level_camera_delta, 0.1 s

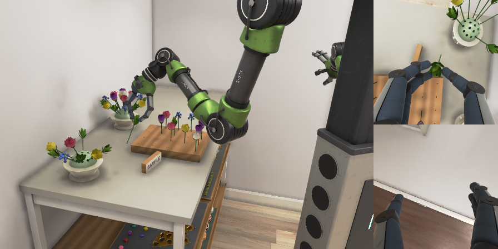R 634 309 1456, -5 22 97, -39 -90 18, 126, tips 0 -75 146, 12 74 147, -12 74 147. L -168 436 1095, -18 93 -33, -96 -9 26, 18, tips 0 20 145, 12 -18 147, -12 -12 147. Base. Camera 1471, 1 39 92, 100 -3 0

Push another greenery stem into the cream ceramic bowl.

R500500500i500500500m500500500 L452503489487500515485t500494499i500506498m500505498 B500500500
